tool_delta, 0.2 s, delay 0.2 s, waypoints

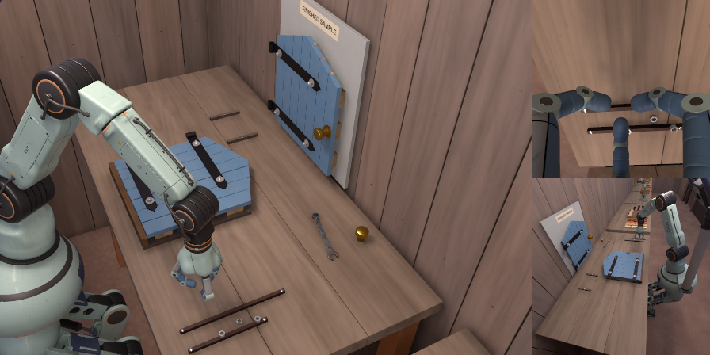R -131 1001 779, -1 100 1, 99 1 -13, 25, tips 0 -21 132, 17 10 132, -18 10 133. Base. Camera 1070, 1 65 76, 100 -2 0

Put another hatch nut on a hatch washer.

R426555514500499493499t500500500i500500500m500500500 B500500500
